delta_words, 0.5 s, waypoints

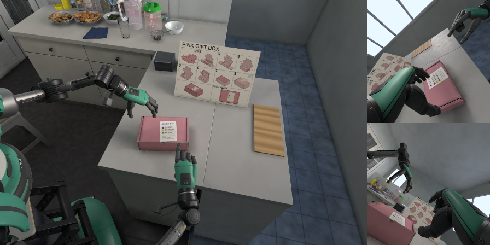R -1 707 432, -7 42 90, -4 -91 42, 47, tips 15 4 124, 15 89 126, 6 43 74, -10 40 66, -21 39 60. L -157 678 609, 3 100 1, -100 3 -6, 80, tips 15 0 125, 21 -94 125, 4 -94 125, -13 -95 122, -28 -96 107. Base. Camera 1672, 2 76 64, 100 -2 0

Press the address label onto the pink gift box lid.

R right 0 close 1t500500500i500500500m500500499r500500499l499500499 L left 45 up 28 away 12 tipaway 0 close 1t500500500i500501500m500500500r500500500 B500500500
